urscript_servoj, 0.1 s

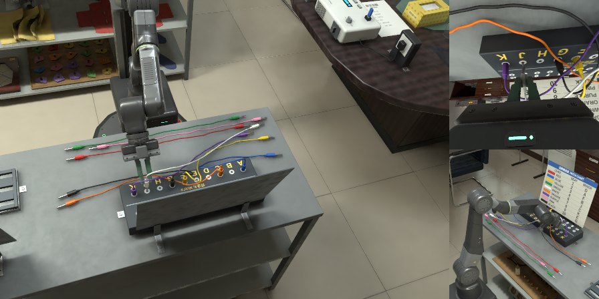R joints 8 23 82 11 31 -15, 658 -123 105, 70 0 -72, -1 100 0, 14. Torso joints 227. Base. Camera 1375 -250 1232, -54 29 -79, 33 94 12
servoj([0.1330, 0.4059, 1.4361, 0.1891, 0.5387, -0.2625])
rq_move(223)
set_torso([0.227])
set_base([0.000, 0.000, 0.0000])

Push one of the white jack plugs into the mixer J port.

servoj([0.1349, 0.4103, 1.4417, 0.1965, 0.5325, -0.2696])
rq_move(255)
set_base([0.000, 0.000, -0.0001])
